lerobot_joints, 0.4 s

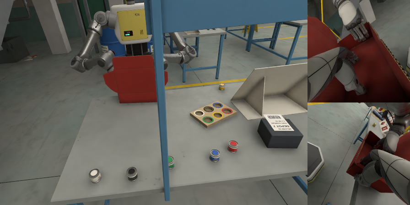R joints 27 38 -40 122 59 -80 -17, 497 -111 833, -1 -10 -99, 17 98 -10, 4, tips 17 42 133, 25 61 134, 6 62 133, -11 64 130. L joints 37 29 -43 102 65 -72 -28, 581 42 817, 1 0 -100, -10 99 0, 90, tips 10 1 134, 25 -104 135, 6 -105 134, -11 -105 131. Torso joints 741. Base. Camera 1621 50 1409, -84 3 -54, 8 99 -8
{"right_j1.pos": 27.1, "right_j2.pos": 37.6, "right_j3.pos": -39.9, "right_j4.pos": 122.0, "right_j5.pos": 59.0, "right_j6.pos": -80.0, "right_j7.pos": -17.3, "right_grip.pos": 3, "right_thumb_x.pos": 17.2, "right_thumb_y.pos": 41.7, "right_thumb_z.pos": 132.6, "right_index_x.pos": 24.8, "right_index_y.pos": 60.9, "right_index_z.pos": 134.1, "right_middle_x.pos": 6.5, "right_middle_y.pos": 62.2, "right_middle_z.pos": 132.8, "right_ring_x.pos": -11.3, "right_ring_y.pos": 63.5, "right_ring_z.pos": 130.0, "left_j1.pos": 36.8, "left_j2.pos": 29.1, "left_j3.pos": -42.6, "left_j4.pos": 102.1, "left_j5.pos": 64.7, "left_j6.pos": -71.7, "left_j7.pos": -28.4, "left_grip.pos": 87, "left_thumb_x.pos": 10.1, "left_thumb_y.pos": 1.3, "left_thumb_z.pos": 134.0, "left_index_x.pos": 25.2, "left_index_y.pos": -104.4, "left_index_z.pos": 135.3, "left_middle_x.pos": 6.5, "left_middle_y.pos": -105.4, "left_middle_z.pos": 133.9, "left_ring_x.pos": -11.3, "left_ring_y.pos": -104.8, "left_ring_z.pos": 131.5, "t1.pos": 740.9, "forward.pos": 0.0, "left.pos": 0.0, "turn_left.pos": 0.0}

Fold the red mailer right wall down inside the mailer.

{"right_j1.pos": 34.9, "right_j2.pos": 34.5, "right_j3.pos": -47.8, "right_j4.pos": 119.0, "right_j5.pos": 55.0, "right_j6.pos": -91.8, "right_j7.pos": -9.8, "right_grip.pos": 0, "right_thumb_x.pos": 19.1, "right_thumb_y.pos": 77.2, "right_thumb_z.pos": 113.7, "right_index_x.pos": 22.0, "right_index_y.pos": 44.0, "right_index_z.pos": 127.0, "right_middle_x.pos": 5.8, "right_middle_y.pos": 56.8, "right_middle_z.pos": 131.9, "right_ring_x.pos": -11.3, "right_ring_y.pos": 62.8, "right_ring_z.pos": 129.6, "left_j1.pos": 36.2, "left_j2.pos": 28.9, "left_j3.pos": -42.9, "left_j4.pos": 101.0, "left_j5.pos": 64.7, "left_j6.pos": -71.2, "left_j7.pos": -29.0, "left_grip.pos": 86, "left_thumb_x.pos": 9.8, "left_thumb_y.pos": 1.4, "left_thumb_z.pos": 134.3, "left_index_x.pos": 25.2, "left_index_y.pos": -103.8, "left_index_z.pos": 135.4, "left_middle_x.pos": 6.2, "left_middle_y.pos": -104.7, "left_middle_z.pos": 135.0, "left_ring_x.pos": -11.3, "left_ring_y.pos": -105.0, "left_ring_z.pos": 131.4, "t1.pos": 739.6, "forward.pos": -0.1, "left.pos": -0.1, "turn_left.pos": 0.0}
